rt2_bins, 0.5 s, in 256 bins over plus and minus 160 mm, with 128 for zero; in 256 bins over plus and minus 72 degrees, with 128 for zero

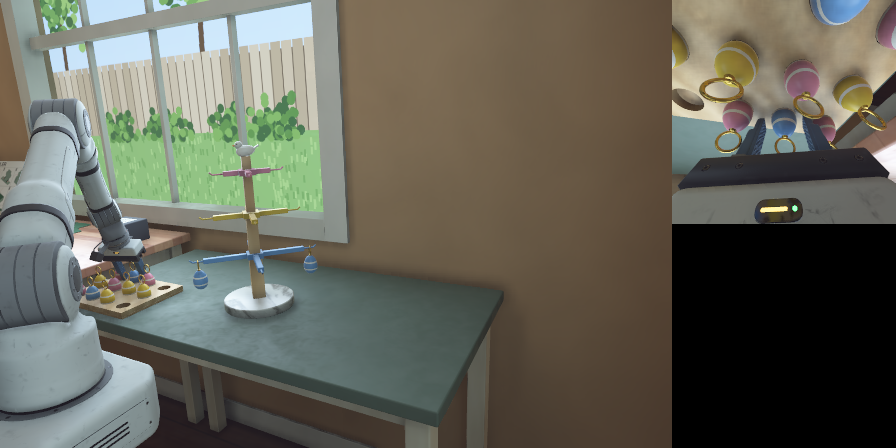R 575 479 38, 35 13 -93, -34 94 1, 52. Camera -278 -691 487, 84 48 -24, 48 -88 -5

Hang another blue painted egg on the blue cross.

0 128 128 128 128 128 128 187
